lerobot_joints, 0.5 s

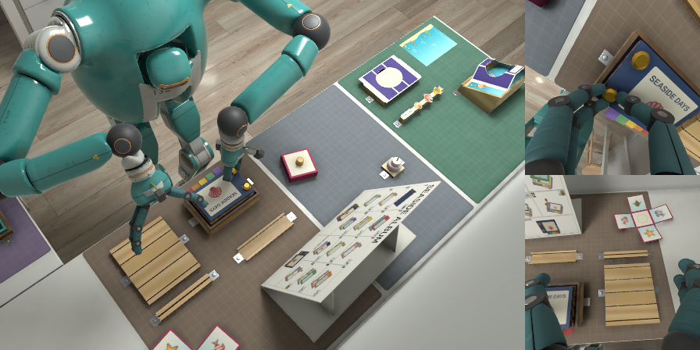R joints 52 68 -32 131 48 -90 153, 489 -253 995, 63 -3 -77, -1 -100 3, 126, tips 0 -93 133, 12 92 135, -12 91 135. L joints 97 32 -87 99 -90 76 31, 403 -8 878, -1 1 -100, 58 -82 -1, 11, tips 0 14 145, 12 -18 147, -12 -12 146. Torso joints 474. Base. Camera 914 -427 2016, -34 36 -87, 65 76 6
{"right_j1.pos": 51.6, "right_j2.pos": 67.7, "right_j3.pos": -32.1, "right_j4.pos": 131.3, "right_j5.pos": 47.8, "right_j6.pos": -89.9, "right_j7.pos": 153.4, "right_grip.pos": 100, "right_thumb_x.pos": 0.0, "right_thumb_y.pos": -92.7, "right_thumb_z.pos": 133.4, "right_index_x.pos": 11.5, "right_index_y.pos": 91.9, "right_index_z.pos": 135.0, "right_middle_x.pos": -11.5, "right_middle_y.pos": 91.1, "right_middle_z.pos": 135.3, "left_j1.pos": 97.4, "left_j2.pos": 32.2, "left_j3.pos": -87.2, "left_j4.pos": 98.5, "left_j5.pos": -90.4, "left_j6.pos": 76.1, "left_j7.pos": 31.4, "left_grip.pos": 9, "left_thumb_x.pos": 0.0, "left_thumb_y.pos": 13.8, "left_thumb_z.pos": 144.9, "left_index_x.pos": 11.5, "left_index_y.pos": -17.7, "left_index_z.pos": 146.6, "left_middle_x.pos": -11.5, "left_middle_y.pos": -11.7, "left_middle_z.pos": 145.5, "t1.pos": 474.1, "forward.pos": 0.0, "left.pos": 0.0, "turn_left.pos": 0.0}

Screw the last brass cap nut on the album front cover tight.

{"right_j1.pos": 51.7, "right_j2.pos": 67.7, "right_j3.pos": -31.9, "right_j4.pos": 131.4, "right_j5.pos": 47.8, "right_j6.pos": -90.0, "right_j7.pos": 153.4, "right_grip.pos": 100, "right_thumb_x.pos": 0.0, "right_thumb_y.pos": -92.7, "right_thumb_z.pos": 133.4, "right_index_x.pos": 11.5, "right_index_y.pos": 91.8, "right_index_z.pos": 135.0, "right_middle_x.pos": -11.5, "right_middle_y.pos": 90.8, "right_middle_z.pos": 135.2, "left_j1.pos": 98.0, "left_j2.pos": 32.7, "left_j3.pos": -87.6, "left_j4.pos": 98.9, "left_j5.pos": -90.3, "left_j6.pos": 75.4, "left_j7.pos": 53.5, "left_grip.pos": 16, "left_thumb_x.pos": 0.0, "left_thumb_y.pos": 18.6, "left_thumb_z.pos": 144.8, "left_index_x.pos": 11.5, "left_index_y.pos": -22.8, "left_index_z.pos": 145.8, "left_middle_x.pos": -11.5, "left_middle_y.pos": -16.5, "left_middle_z.pos": 145.6, "t1.pos": 473.6, "forward.pos": 0.0, "left.pos": 0.0, "turn_left.pos": 0.0}
